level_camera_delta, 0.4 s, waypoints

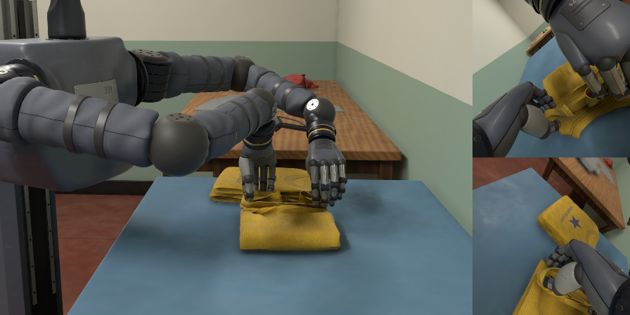R 29 396 1273, -1 98 -18, 2 18 98, 22, tips 15 28 125, 21 65 125, 4 65 126, -13 65 122, -28 67 109. L 173 396 1266, 0 97 -25, 3 25 97, 24, tips 15 -27 125, 21 -66 126, 4 -66 126, -13 -66 122, -28 -68 109. Base. Camera 438, 0 23 97, 100 0 0

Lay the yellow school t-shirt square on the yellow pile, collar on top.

R501494543540500500511t500494500i500506500m500506500r500506500l500506500 L501494545544500499511t500505500i500495500m500494500r500494500l500493500 B500500500
